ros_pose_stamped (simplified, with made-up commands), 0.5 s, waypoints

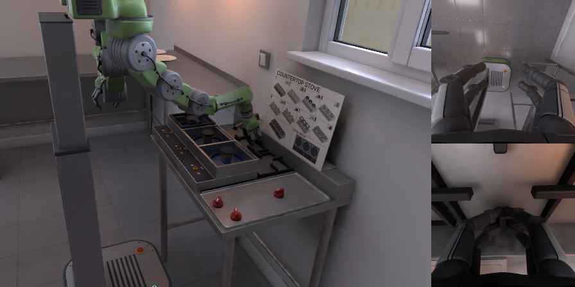R 695 12 22, 36 1 -93, -1 100 0, 0, tips 19 -8 146, 18 7 145, -18 9 145, -18 -10 145. L 90 454 121, 0 0 -100, 100 6 0, 60, tips 18 38 147, 18 -38 146, -18 -38 146, -18 38 146. Base. Camera -160 -1266 728, 41 81 -43, 90 -43 5
right_pose: {position: {x: 0.6954, y: 0.0123, z: 0.0222}, orientation: {x: -0.005, y: 0.984, z: 0.002, w: 0.181}}
right_gripper: {position: 0.0000}
right_thumb: {thumb_x: 0.0186, thumb_y: -0.0076, thumb_z: 0.1458}
right_index: {index_x: 0.0184, index_y: 0.0068, index_z: 0.1455}
right_middle: {middle_x: -0.0184, middle_y: 0.0094, middle_z: 0.1448}
right_ring: {ring_x: -0.0184, ring_y: -0.0100, ring_z: 0.1447}
left_pose: {position: {x: 0.0903, y: 0.4539, z: 0.1206}, orientation: {x: 0.686, y: 0.727, z: -0.001, w: 0.000}}
left_gripper: {position: 0.0596}
left_thumb: {thumb_x: 0.0184, thumb_y: 0.0378, thumb_z: 0.1468}
left_index: {index_x: 0.0184, index_y: -0.0378, index_z: 0.1463}
left_middle: {middle_x: -0.0184, middle_y: -0.0378, middle_z: 0.1463}
left_ring: {ring_x: -0.0184, ring_y: 0.0378, ring_z: 0.1463}
base: {forward: 0.0000, left: 0.0000, turn_left: 0.000}

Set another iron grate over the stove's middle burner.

right_pose: {position: {x: 0.6951, y: 0.0128, z: 0.0742}, orientation: {x: -0.003, y: 0.984, z: -0.001, w: 0.175}}
right_thumb: {thumb_x: 0.0185, thumb_y: 0.0178, thumb_z: 0.1302}
right_index: {index_x: 0.0184, index_y: -0.0266, index_z: 0.1220}
right_middle: {middle_x: -0.0184, middle_y: -0.0257, middle_z: 0.1229}
right_ring: {ring_x: -0.0184, ring_y: 0.0240, ring_z: 0.1237}
left_pose: {position: {x: 0.0905, y: 0.4533, z: 0.1208}, orientation: {x: 0.687, y: 0.727, z: 0.000, w: 0.001}}
left_gripper: {position: 0.0600}
left_thumb: {thumb_x: 0.0184, thumb_y: 0.0376, thumb_z: 0.1470}
left_index: {index_x: 0.0184, index_y: -0.0377, index_z: 0.1469}
left_middle: {middle_x: -0.0184, middle_y: -0.0377, middle_z: 0.1469}
left_ring: {ring_x: -0.0184, ring_y: 0.0377, ring_z: 0.1469}
